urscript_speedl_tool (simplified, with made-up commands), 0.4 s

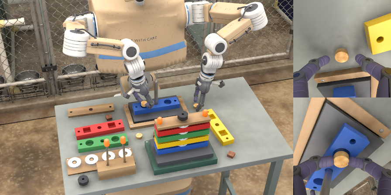R -21 1255 1464, 16 98 14, -68 0 73, 20, tips 0 -20 129, 0 17 130. L 209 1285 1500, -21 98 -1, 5 0 -100, 46, tips 0 32 146, 0 -31 146. Base. Camera 2168, -1 64 77, 100 1 0

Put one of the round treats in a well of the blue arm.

right: speedl(in_tool([0.001, -0.001, 0.007, 0.00, 0.00, 0.00]), a=5)
right: rq_move(244)
right: set_thumb([0.000, 0.000, 0.000])
right: set_index([0.000, 0.000, 0.000])
left: speedl(in_tool([0.002, 0.000, 0.010, 0.00, 0.00, 0.00]), a=5)
left: rq_move(200)
left: set_thumb([0.000, -0.036, -0.007])
left: set_index([0.000, 0.048, -0.010])
set_base([0.000, 0.000, 0.000])
